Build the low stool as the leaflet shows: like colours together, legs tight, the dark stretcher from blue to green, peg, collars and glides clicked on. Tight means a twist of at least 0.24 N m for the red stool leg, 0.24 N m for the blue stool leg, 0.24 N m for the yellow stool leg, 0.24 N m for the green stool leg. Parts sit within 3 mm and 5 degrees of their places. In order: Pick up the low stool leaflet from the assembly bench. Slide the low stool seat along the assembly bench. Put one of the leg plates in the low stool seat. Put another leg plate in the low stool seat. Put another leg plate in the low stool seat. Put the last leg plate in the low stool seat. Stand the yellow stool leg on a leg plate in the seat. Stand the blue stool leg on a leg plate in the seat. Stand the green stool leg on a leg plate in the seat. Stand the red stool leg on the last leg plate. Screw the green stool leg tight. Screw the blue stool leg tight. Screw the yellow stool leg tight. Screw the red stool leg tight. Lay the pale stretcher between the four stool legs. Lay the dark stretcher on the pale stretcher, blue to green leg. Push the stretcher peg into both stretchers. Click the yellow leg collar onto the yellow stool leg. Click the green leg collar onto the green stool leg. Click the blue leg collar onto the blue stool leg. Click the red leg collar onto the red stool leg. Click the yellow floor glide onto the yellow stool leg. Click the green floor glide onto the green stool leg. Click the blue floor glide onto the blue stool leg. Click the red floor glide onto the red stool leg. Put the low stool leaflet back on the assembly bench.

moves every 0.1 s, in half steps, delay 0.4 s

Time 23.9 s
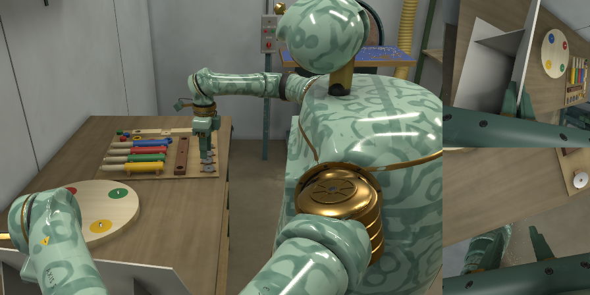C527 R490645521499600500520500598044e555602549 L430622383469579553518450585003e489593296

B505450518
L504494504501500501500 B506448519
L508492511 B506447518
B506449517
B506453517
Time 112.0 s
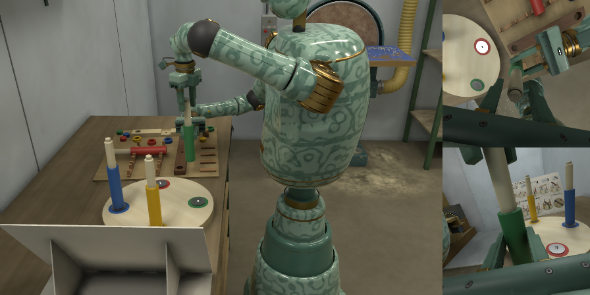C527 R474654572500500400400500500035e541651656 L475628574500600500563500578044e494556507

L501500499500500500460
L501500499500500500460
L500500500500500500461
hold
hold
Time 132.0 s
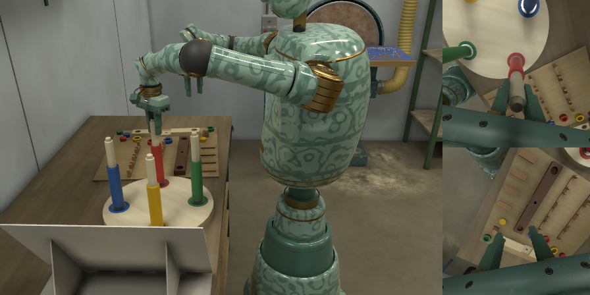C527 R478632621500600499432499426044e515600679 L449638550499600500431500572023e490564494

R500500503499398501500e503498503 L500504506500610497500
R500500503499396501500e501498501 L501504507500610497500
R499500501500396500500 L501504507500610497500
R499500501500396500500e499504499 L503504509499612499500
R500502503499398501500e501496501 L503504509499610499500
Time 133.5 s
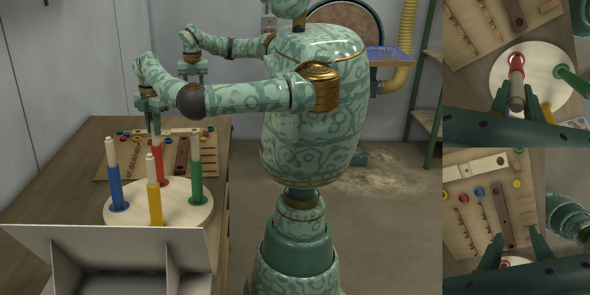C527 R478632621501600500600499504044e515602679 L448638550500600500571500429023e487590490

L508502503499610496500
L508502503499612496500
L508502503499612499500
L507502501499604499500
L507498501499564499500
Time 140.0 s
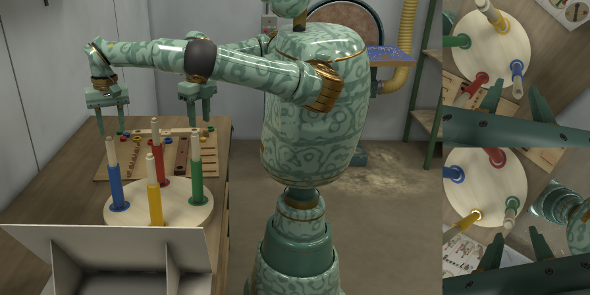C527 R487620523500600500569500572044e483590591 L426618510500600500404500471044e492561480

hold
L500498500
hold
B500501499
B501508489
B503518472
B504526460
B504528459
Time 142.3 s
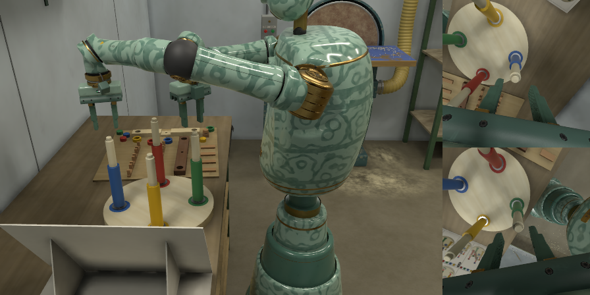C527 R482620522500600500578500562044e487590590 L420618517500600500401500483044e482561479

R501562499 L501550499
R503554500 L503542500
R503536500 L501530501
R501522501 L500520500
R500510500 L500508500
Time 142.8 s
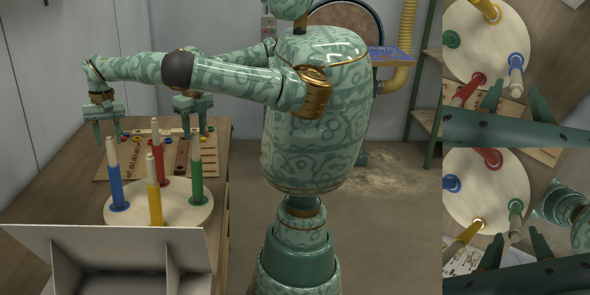C527 R483632522500600500578500562044e488599590 L421632517501600499401500483044e480567478

R500504500500508500472 L503504500500508500472
R501500499500544500500e497490503 L503500500500546500500
R501498501500586500500 L500500500501586499500
R503498500500604500500 L501498501500602497500
R503498500501608499500e490462510 L503500500499606499500
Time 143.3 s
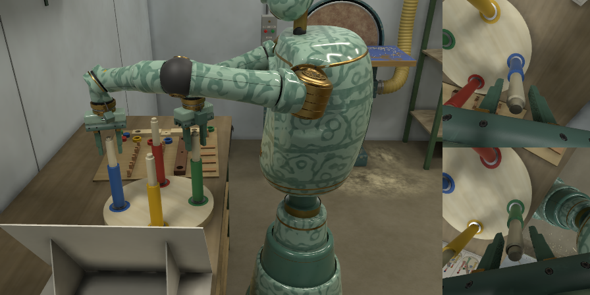C527 R484639522500600500579500562042e490608591 L421639517500600499401500484044e479571477

R503498500501608499500 L503498500500606500500
R503498500501608499490 L503500500501608499500
R504498501501606499500 L500498500500606497500e499516499
R504498501501606499500 L501498501500606497500
R506498500500606497500 L501498501499606496500
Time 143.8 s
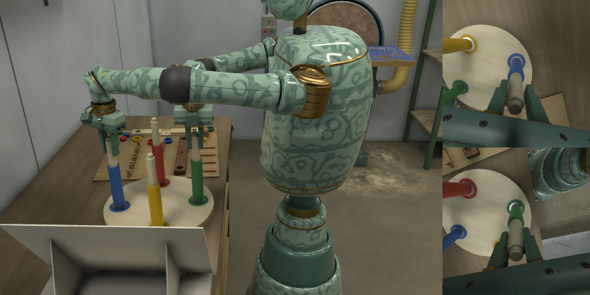C527 R483639522500600499598500483024e488601593 L421639517500600499422501563023e479575476

R506498500500606497500 L501498501499606496490
R506498500500606497500 L501498501499608499500
R507496499500604497500e501462499 L501498501499606499500
R506496497500606497500 L501498501499606499500
R506496497499606499500 L500498503499606499500
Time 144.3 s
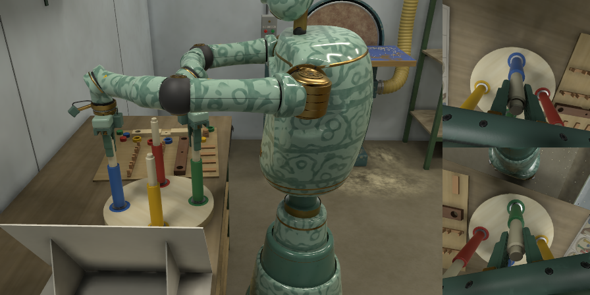C527 R483640522499600500537500407023e486589595 L421639517500600500513500599023e478580473

R506496497499606499500 L501498504499606499500
R506496497499606499500 L501498504499606499500e499510507
R506496497499608499500 L501498504500608497500
R504496496499608499500 L503498503500608497500
R504496496501606499500 L503498503500606497500
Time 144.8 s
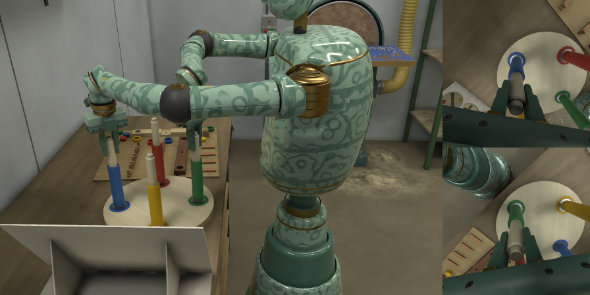C527 R483640522500600500441500420023e487578595 L421639517500600500591500541023e478586473

R504496496501606499500 L504498504500608497500
R503494497501606499500 L504498504500608497500
R503494497500606497500 L504498504500608494500
R503494497500608497500 L504498504499608496500
R503494497500608497500e517466483 L504498504499608496500
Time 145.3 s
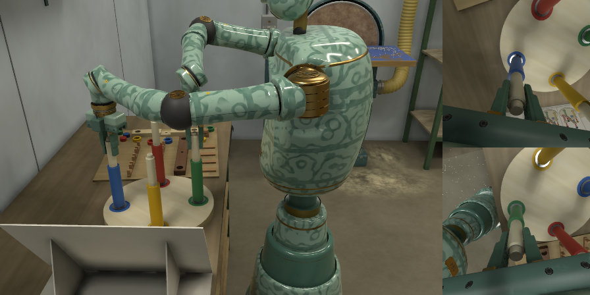C527 R483640522500600500400500509023e489567593 L420639517499600500583501444023e478590473

R503494497500606497500e513476490 L504498504499606496500
R501494499500606497500e504492496 L504498504499608496500
R501494499499608499500e499502501 L506498503497608497500
R501494499499592499512e496506507 L503498503497592497512
R503494500499516499500 L503498503499516499500
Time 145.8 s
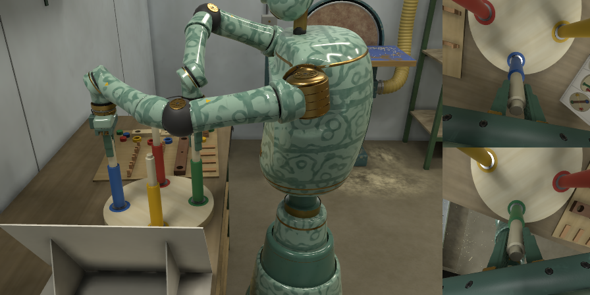C527 R483640522500600500455500589023e494556588 L420639517499600500496500400023e479595474

R503494500499436499500 L504498501497436500500
R503500500500400500500 L503500500497400500500e497480494
R500500500499394501500 L500500500499394501500
R500500500500392500500 L500498500500392503500
R501500501500394500500 L501498501500394503500
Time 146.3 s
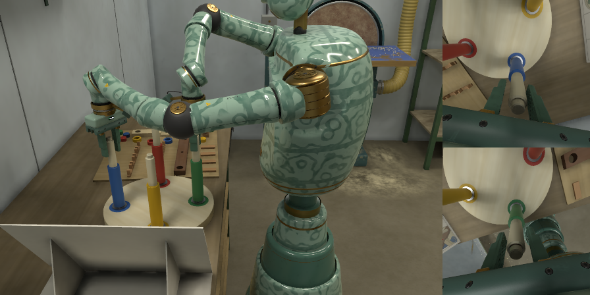C527 R484639522500600500516500599035e493556588 L420639517500600500438500421035e479597476

R503500500499394501500 L501500499499394501500
R503500500500394503500 L501498499499394501500
R500502500501394501500 L500498500500394500500
R500502500500394500500 L501498499501394501500
R500500500500396500500 L501498501500394503500
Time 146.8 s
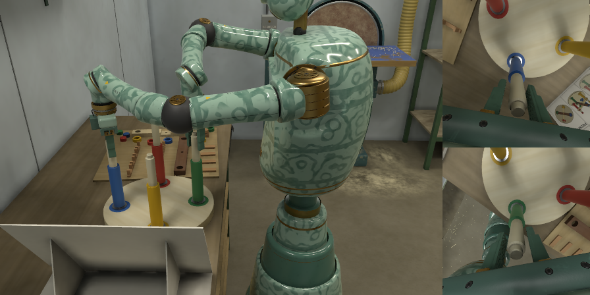C527 R483639522501600500426501567035e489568593 L421639517500600500532500405035e478593475

R503500500500394503500 L501500501499394501500e499478501
R503500500499394501500 L501498501499394501500
R501500501500396500500e500546500 L501498499500394500500
R501500501501396501500 L501498499501396501500
R501500499500392503500 L501498499500394503500
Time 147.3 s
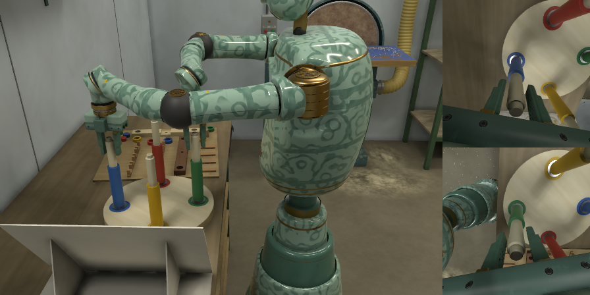C527 R483639522501600500407500462035e487580595 L421639517500600500599500488035e478589474

R501500499499394501500 L501498499499394501500
R501500501500394500500 L501498501499394501500
R501500501500394500500e507544490 L500498503500394503500
R503500500499394501500 L501500499501394501500e500474503
R501500499499396501500 L501498499501394501500
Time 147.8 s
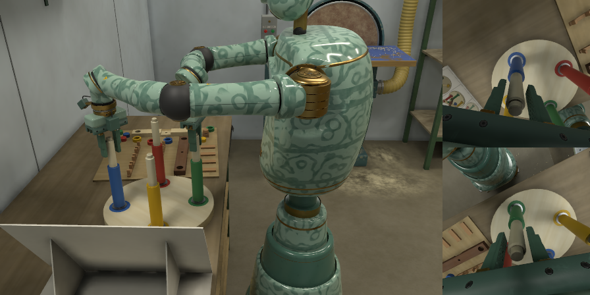C527 R484639522500600500484500401035e487591594 L421639517500600499562500578035e478584474

R500500500501394501500 L501498499500394503500
R501502501500394500500e504520493 L503498500499396501500
R503500500499396501500e500508500 L500498500500394500500
R500498500499394501500e499498501 L500498500501394501500
R500498500500394500500 L500498500500396503500
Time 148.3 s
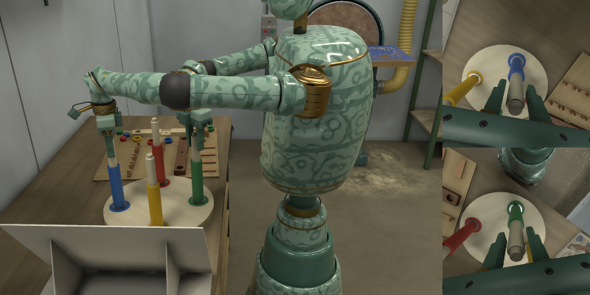C527 R483639522501600500575499434035e489603592 L421639517500600500466500594035e478578475

R503500500500394500500 L503498500500394503500
R501500501499402501500 L500498500500400503500
R501500501500440500500 L500498500500440500500
R501500499500480500500 L501498501500480500500
R501500499
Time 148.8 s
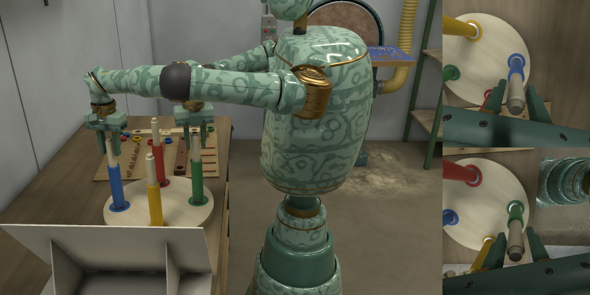C527 R484639522500600500595500530035e490606591 L421639517500600500402500521035e479574476

hold
R501500501500508500481 L501500499500508500481
R500498500500546500500 L500500500500546500500
R501498499501586499500 L500500500499586499500e500514494
R503498500501602499500 L500500500500604497500
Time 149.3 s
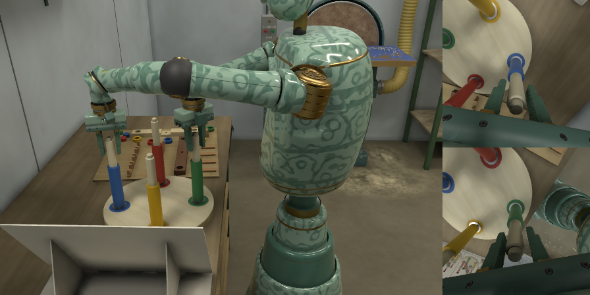C527 R484640522500600499578500563035e491610590 L421639517500600500401500483035e479571477

R503498500501606499500e489460508 L500500500500608497500
R503498500501608499500 L500500500500608497490
R503498500501608499490 L500500500500608497500
R503498500501608499500e493460504 L500500500500608497500e497516500
R503498500501606499500 L500500500499606496500
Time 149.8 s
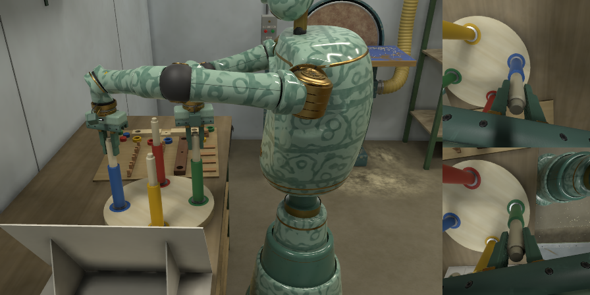C527 R483640522500600499600500504024e489605592 L421639517500600499411500545023e479574476

R503496500500608497500 L500500500499610496500
R504496499500608497500 L500500500499610496500
R504496499500606497500 L501500501497608497500
R504496499500604497500 L500500503497606497500
R504496499500606497500 L500500503497608497500
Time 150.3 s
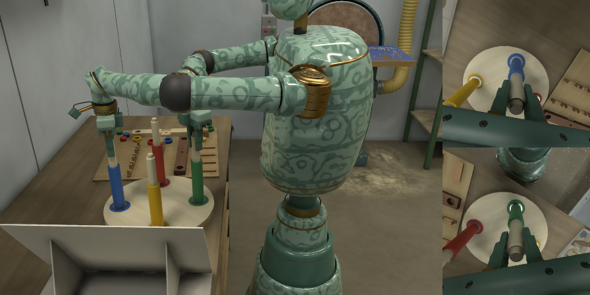C527 R483640522499600499564500423023e487594594 L421639517499600500481499598023e479579473

R504496499500608497500 L500500503499610499500
R503496497500608497500e503466497 L500500503499608499500
R503496497499606499500 L500500503499608499500e500512506
R503496497499606499500 L500500503500610497500
R503496497499606499500 L501500504500610497500
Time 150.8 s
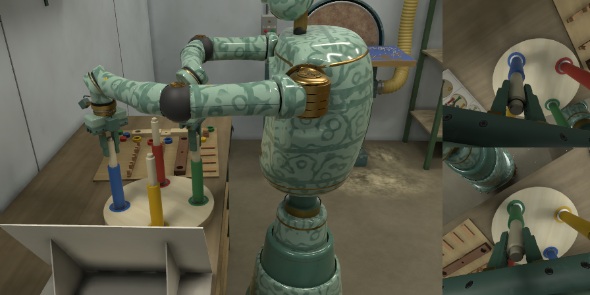C527 R483640522500600500458500409023e486582595 L421639517500600500581500559023e478585473

R503494497499606499500 L503500503500608497500
R503494497500606497500 L503500503500606497500
R503494497501606499500 L503500503500608497500
R504494499501606499500 L503500503499610496500
R503494500500606497500 L503500503499608496500
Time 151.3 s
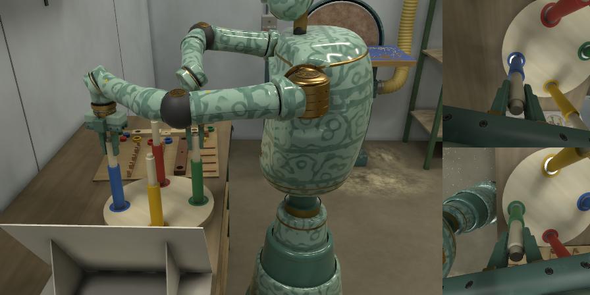C527 R483640522500600499401500488023e488572594 L421639517500600500593500462023e478589473

R503494500500608497500 L503500503499608496500
R504494499500608497500 L503500503499610496500
R503494500500608497500e513476487 L503500503499610496500
R503494500500606497500e503494497 L503500503497608497500
R503494500499592499512e497504503 L503500503499594499512
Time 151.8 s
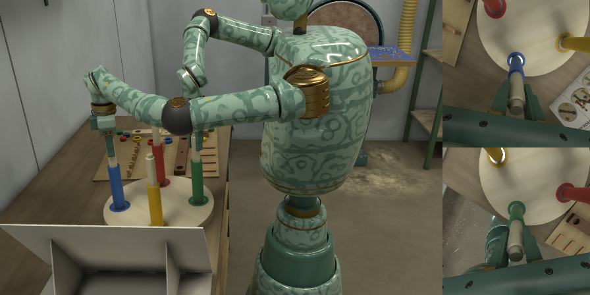C527 R483640522499600499438500578023e491560590 L420639517499600500517501402023e479594474

R503494500499516499500 L503500503499518499500
R503494500499436499500 L503500503497438500500
R500500500500400500500 L500498500499400501500e496480496
R500502500500392500500 L501498499499394501500
R501500499500392500500 L501498499499394501500
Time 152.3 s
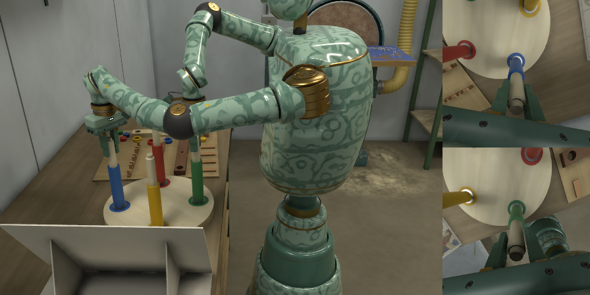C527 R483640522499600500520500598029e494555587 L420639517500600500436500424023e479598476

R501500501499394501500 L501498499499392501500
R500500503499394501500 L500498500501392501500
R501502501500394500500 L500500500501394501500
R501502499501394501500 L501498499499394501500
R501500499500394503500 L503498500499394501500e499478496
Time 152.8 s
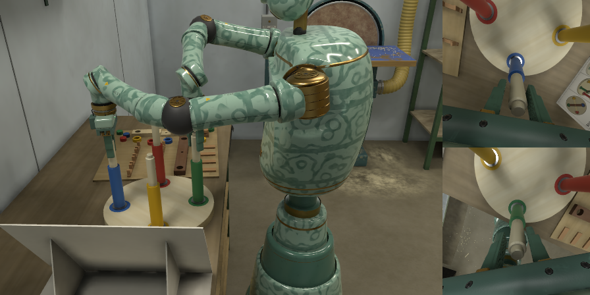C527 R484640522500600500441501581035e489565592 L421639517500600499512499401035e478594475

R501498501499392501500 L501498501499392501500
R501500501500394500500 L500498500500394500500
R501500501500394503500 L500498500501394501500
R501500499500394503500 L501500499500392503500
R501500499500394500500e501544496 L503498500499394501500
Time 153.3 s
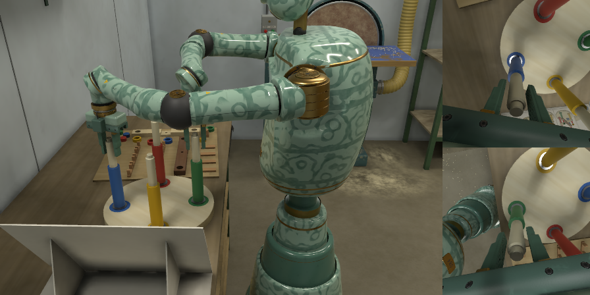C527 R484640522500600499402500482035e487577594 L421639517500600500595500468035e478590474

R503500500500394500500 L503498500500394500500
R501500501499394501500 L500498500499394501500
R501500501499394501500 L500500500500394503500
R501500501499394501500e507544493 L500498500500394503500e501476501
R501500499500394503500 L501498499501394501500
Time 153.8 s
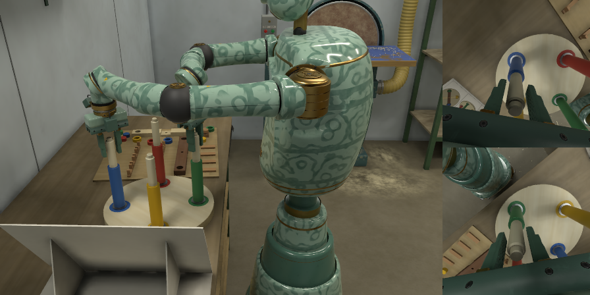C527 R484640522501600500463500407035e486589595 L421639517500600500577500563035e478585474

R501500499500394503500 L503498500501394501500
R500500500500394500500 L501500499500392500500
R501500501500394500500 L500498500499394501500
R501500501499394501500e504516496 L501498501499394501500
R503500500499396501500e499498501 L501498499500396503500e503476506
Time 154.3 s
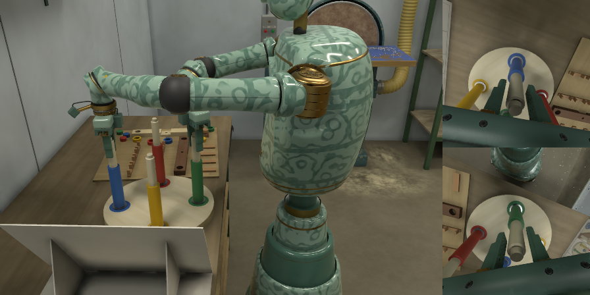C527 R484640522500600500561499420035e488600593 L421639517500600500486500599035e478580474

R501500499500394500500 L500498500500394503500
R500500500500394500500 L500498500501394501500
R501500501500402500500 L501498501501402501500
R501500501499440501500 L501498499499440501500
R501500499499480501500 L501498499499480501500
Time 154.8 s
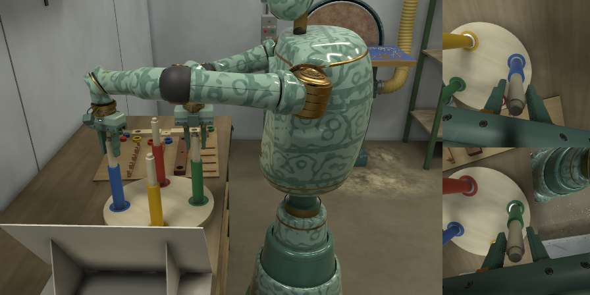C527 R484640522500600500600500509035e489605592 L421639517500600499408500540035e479575476

hold
hold
hold
R501498501
R501498501501524499481 L501500501501524499481
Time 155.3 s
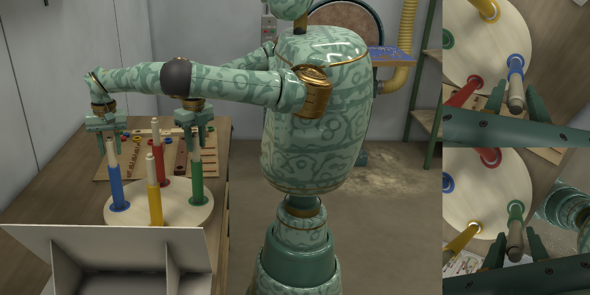C527 R484640522500600499578500563035e491610590 L421639517500600499401500483035e479572477

R501498501501568499500 L501500501500568497500
R503500500500598500500 L501500499499598499500e499510496
R503498500500606500500 L500500500500606497500
R503498500501606499500 L500500500500606497500
R503498500500606497490e490462510 L500500500500606497500
R503498500500608497500 L500500500499606496490
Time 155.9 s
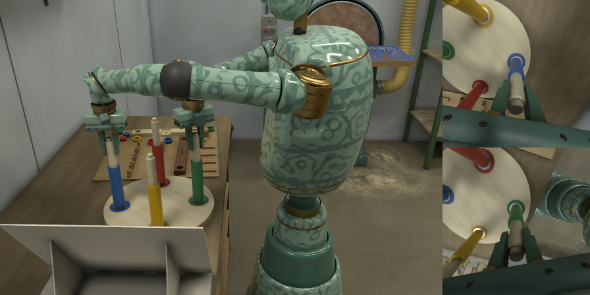C527 R483640522500600500591500542024e490607591 L421639517500600500400500507023e479573477

R503498500500606497500 L500500500499606496500
R503498500500606497500 L500500500499606496500
R503498500500606497500e496460501 L500500500497608497500
R504498499500606497500 L500500500497608497500
R504498499499606496500 L500500500496606496500
